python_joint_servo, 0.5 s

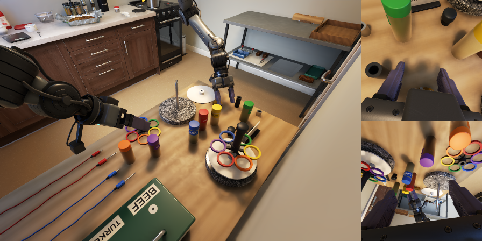R joints 16 61 -28 106 -70 6 0, 390 -253 221, 3 64 -77, -91 -30 -28, 94. L joints -14 31 -16 97 -24 -27 25, 429 230 49, 57 -33 -75, -50 -87 0, 62. Torso joints 728. Base. Camera 738 -401 579, -50 50 -70, 71 70 -1
right.servo_j([0.277, 1.070, -0.495, 1.856, -1.221, 0.106, -0.008])
right.gripper.move(0.094)
left.servo_j([-0.237, 0.549, -0.278, 1.699, -0.425, -0.464, 0.438])
left.gripper.move(0.062)
torso.move(0.728)
base.move(0.000, 0.000, 0.000)

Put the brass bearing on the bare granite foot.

left.servo_j([-0.371, 0.581, -0.262, 1.780, -0.360, -0.434, 0.414])
